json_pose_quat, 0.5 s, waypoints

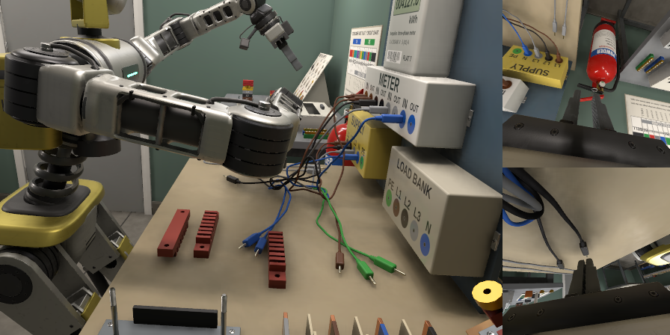R 318 101 46, -45 47 -76, -72 -69 0, 2. L 483 326 266, 64 -5 -77, 8 100 0, 21. Base. Camera 306 -764 334, 5 95 -32, 100 -4 4
{"right": {"position": [0.318, 0.101, 0.046], "rotation": [0.135, -0.863, 0.369, 0.317], "gripper": 0.002}, "left": {"position": [0.483, 0.326, 0.266], "rotation": [0.340, 0.039, 0.940, -0.012], "gripper": 0.021}, "base": [0.000, 0.000, 0.000]}

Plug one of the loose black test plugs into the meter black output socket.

{"right": {"position": [0.317, 0.101, 0.023], "rotation": [0.141, -0.857, 0.385, 0.314], "gripper": 0.021}}
